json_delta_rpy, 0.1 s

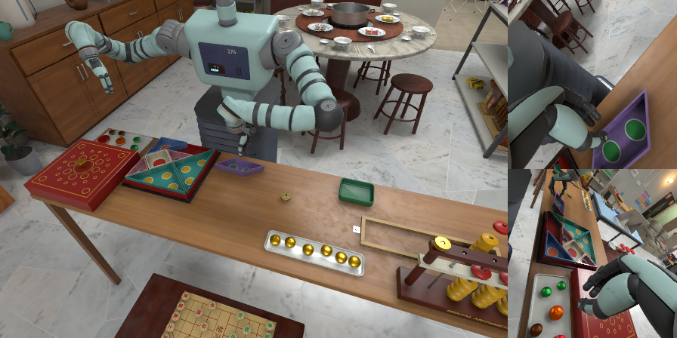R 298 -404 221, -1 0 -100, 63 77 -1, 12, tips 13 27 104, 18 52 105, 3 52 105. L 315 131 64, 32 -2 -95, 95 -6 32, 17, tips 12 -25 104, 18 -54 105, 4 -54 105. Base. Camera 1030 419 727, -68 -23 -70, -32 95 -1

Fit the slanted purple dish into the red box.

{"left": {"position": {"x": 0.0, "y": 0.6, "z": -8.6}}}
